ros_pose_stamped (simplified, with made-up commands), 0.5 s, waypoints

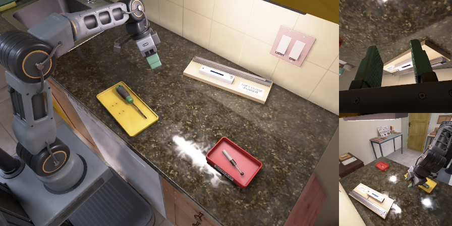R 521 -34 130, 7 -38 -92, 57 77 -28, 42. Base. Camera 91 -520 686, 42 42 -80, 67 -74 -3
pose: {position: {x: 0.5207, y: -0.0339, z: 0.1295}, orientation: {x: 0.286, y: 0.937, z: -0.176, w: 0.093}}
gripper: {position: 0.0418}
base: {forward: 0.0000, left: 0.0000, turn_left: 0.000}

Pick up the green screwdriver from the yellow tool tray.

pose: {position: {x: 0.4447, y: -0.0006, z: 0.1231}, orientation: {x: 0.587, y: 0.795, z: -0.117, w: 0.097}}
